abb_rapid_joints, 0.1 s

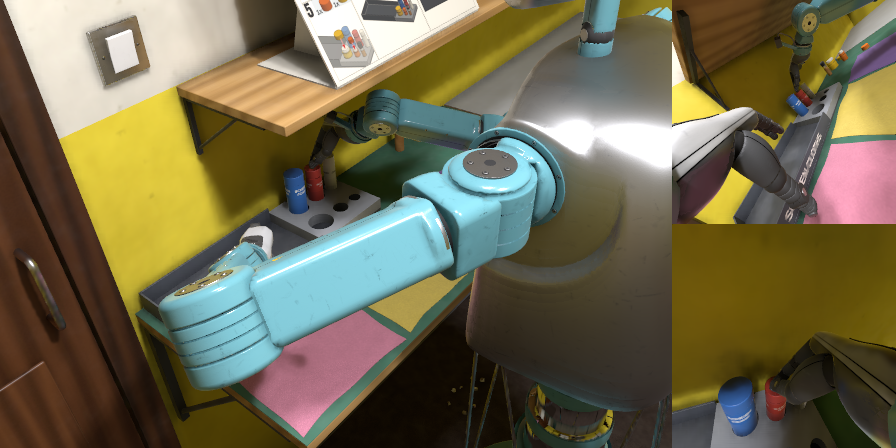R joints 44 9 -41 86 -3 -71 94, 631 -59 120, 39 46 -80, 78 -63 1, 0, tips 18 40 123, 17 48 125, 6 44 69. L joints 98 74 -125 117 15 -3 61, 458 244 118, 27 -26 -93, -68 63 -37, 96, tips 15 12 123, 21 -106 124, 4 -106 125. Torso joints 337. Base. Camera -217 738 813, 57 -57 -60, -75 -66 -9
T_ROB_R: MoveAbsJ [44.2,8.5,-41.3,86.3,-2.5,-71.4,93.9], vmax, fine, tool0;
T_ROB_R: g_MoveTo 0.0;
T_ROB_R: Set_thumb [18.4,40.0,123.1];
T_ROB_R: Set_index [17.4,47.8,124.5];
T_ROB_R: Set_middle [6.4,43.8,68.8];
T_ROB_L: MoveAbsJ [97.6,74.5,-124.7,116.7,15.1,-3.3,60.7], vmax, fine, tool0;
T_ROB_L: g_MoveTo 96.0;
T_ROB_L: Set_thumb [15.2,12.0,123.1];
T_ROB_L: Set_index [21.2,-105.7,124.2];
T_ROB_L: Set_middle [4.1,-106.2,125.3];
Set_torso [336.7];
Set_base [0.0,0.0,0.0];

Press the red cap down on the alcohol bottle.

T_ROB_R: MoveAbsJ [44.5,8.3,-41.4,85.9,-2.2,-72.3,93.5], vmax, fine, tool0;
T_ROB_R: Set_thumb [19.9,69.9,108.0];
T_ROB_R: Set_index [24.0,17.1,105.3];
T_ROB_R: Set_middle [6.4,43.8,66.7];
T_ROB_L: MoveAbsJ [97.9,74.4,-124.9,116.7,15.3,-3.2,60.7], vmax, fine, tool0;
Set_base [-0.1,0.1,0.0];
